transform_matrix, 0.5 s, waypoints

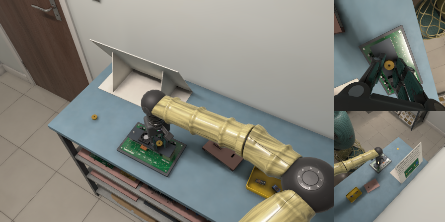R 657 -132 88, 0 -1 -100, -52 86 -1, 30. Base. Camera 129 -306 997, 59 15 -79, 22 -98 -3
matrix: -0.856 -0.517 -0.001 0.657 -0.517 0.856 -0.010 -0.132 0.006 -0.008 -1.000 0.088; gripper: 0.030
base: 0.000 0.000 0.000

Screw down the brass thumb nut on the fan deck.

matrix: -0.992 -0.124 -0.006 0.657 -0.124 0.992 -0.007 -0.132 0.007 -0.006 -1.000 0.088; gripper: 0.020
